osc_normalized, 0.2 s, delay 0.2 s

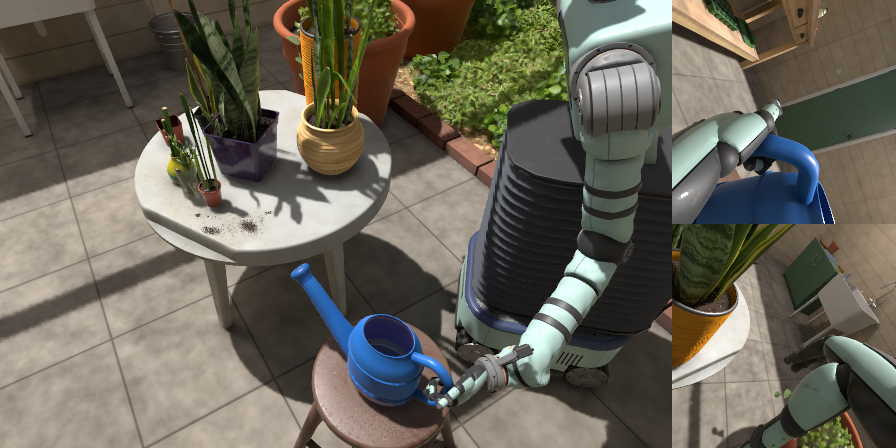R 562 -393 961, 0 0 -100, 100 0 0, 81, tips 13 -10 103, 18 89 104, 3 90 105. L 338 574 607, 93 -9 35, -21 -92 32, 0, tips 45 -84 66, 18 -42 70, 4 -41 59. Camera 385 978 1366, 18 -67 -72, -97 -25 -1

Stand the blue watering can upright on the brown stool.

[0.000, 0.000, 0.000, 0.000, 0.000, 0.000, -1.00, 0.000, 0.000, 0.000, 0.000, 0.000, 0.000, 0.000, 0.000, 0.000, 0.003, 0.007, -0.029, -0.014, 0.006, -0.001, 1.00, 0.000, 0.000, 0.000, 0.000, 0.000, 0.000, 0.000, 0.000, 0.000]
